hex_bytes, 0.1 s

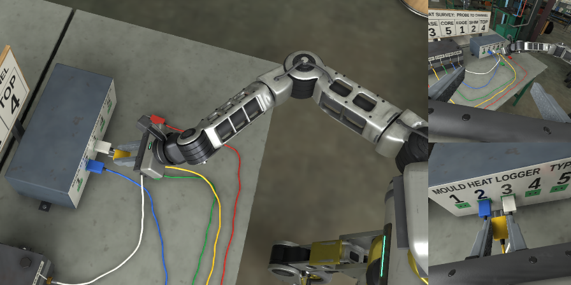R -93 1024 419, -75 65 14, 18 0 98, 24. L 177 735 -93, -45 33 83, 88 -1 48, 110. Camera 1108, 10 91 41, 99 -11 0

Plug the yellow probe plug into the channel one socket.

8296FB8247E97FC819FFF800801800800800800000
